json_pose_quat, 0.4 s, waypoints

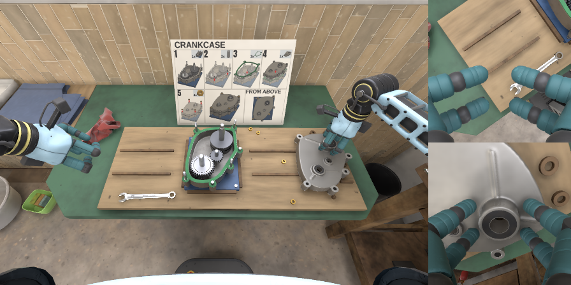R 495 -382 73, 0 0 -100, 86 -51 0, 48, tips 19 -32 131, 19 32 131, -19 32 131, -19 -32 131. L 382 292 208, 41 -29 -87, -58 -81 0, 19, tips 19 18 109, 19 -18 109, -19 -18 109, -19 18 109. Base. Head 0 55. Camera 125 0 607, 57 0 -82, 0 -100 0
{"right": {"position": [0.495, -0.382, 0.073], "rotation": [0.001, -0.870, -0.494, 0.002], "gripper": 0.048, "thumb": [0.019, -0.032, 0.131], "index": [0.019, 0.032, 0.131], "middle": [-0.019, 0.032, 0.131], "ring": [-0.019, -0.032, 0.131]}, "left": {"position": [0.382, 0.292, 0.208], "rotation": [0.078, 0.919, -0.296, 0.247], "gripper": 0.019, "thumb": [0.019, 0.018, 0.109], "index": [0.019, -0.018, 0.109], "middle": [-0.019, -0.018, 0.109], "ring": [-0.019, 0.018, 0.109]}, "base": [0.000, 0.000, 0.000], "head": [0.000, 0.961]}

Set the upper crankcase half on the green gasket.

{"right": {"gripper": 0.035, "thumb": [0.019, -0.024, 0.131], "index": [0.019, 0.025, 0.131], "middle": [-0.019, 0.024, 0.131], "ring": [-0.019, -0.024, 0.131]}, "head": [0.002, 0.961]}
